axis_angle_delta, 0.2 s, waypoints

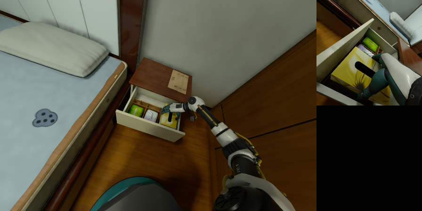R 486 -471 119, -2 3 -100, 67 74 1, 96, tips 16 -14 122, 21 111 121, 4 109 125, -13 108 121, -28 105 102. Base. Head -33 31. Camera 299 -54 766, 37 -47 -80, -48 -84 26

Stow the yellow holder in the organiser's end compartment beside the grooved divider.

position: 0.0 0.1 -1.1; rotation: 0.04 -0.35 -0.94 0.1; gripper: 9.4; thumb: -0.3 1.0 0.2; index: 0.0 -0.6 0.2; middle: 0.2 -1.1 0.2; ring: 0.1 -0.9 0.2; little: 0.0 0.0 0.1
